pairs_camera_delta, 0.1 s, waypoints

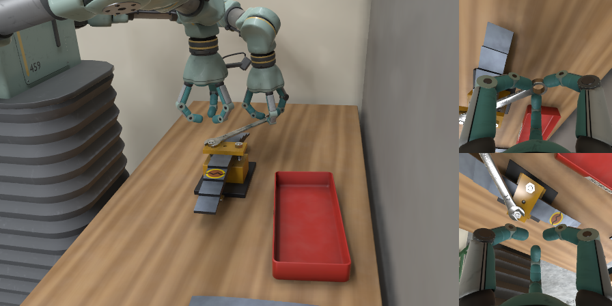R -44 -71 967, 5 90 44, -21 44 -88, 27, tips 0 -21 133, 18 11 132, -18 11 132. L 100 -84 1137, 12 87 48, 77 -39 51, 23, tips 0 23 132, 14 -7 129, -18 -9 130. Base. Camera 1368, -4 -90 -44

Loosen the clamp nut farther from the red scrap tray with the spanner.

R: position x=+0 y=+0 z=+0 rotation rx=-0.4 ry=+0.4 rz=-0.8 grip=+1 thumb thumb_x=+0 thumb_y=+0 thumb_z=+0 index index_x=+0 index_y=+0 index_z=+0 middle middle_x=+0 middle_y=+0 middle_z=+0 | L: position x=-41 y=-14 z=+33 rotation rx=-0.7 ry=-14.3 rz=-6.1 grip=-15 thumb thumb_x=+0 thumb_y=-13 thumb_z=-8 index index_x=-14 index_y=+7 index_z=-13 middle middle_x=+17 middle_y=+8 middle_z=-12 | base forward=+0 left=+0 turn_left=+0.0
